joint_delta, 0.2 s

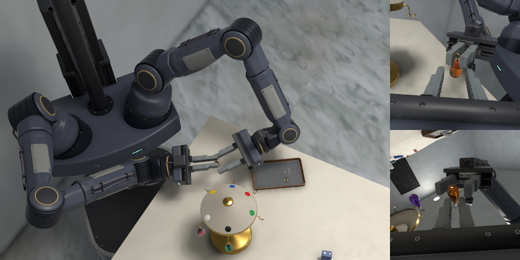R joints 3 86 45 111 -40 -48 143, 392 254 128, 36 93 9, -92 33 22, 12. L joints 39 41 -2 94 39 92 42, 390 269 104, -3 -97 -22, -98 -2 19, 36. Torso joints 471. Camera 1185 19 1424, -58 14 -81, 36 93 -10

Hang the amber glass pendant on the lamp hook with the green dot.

R500500500500500500500493 L500501500499500501501479
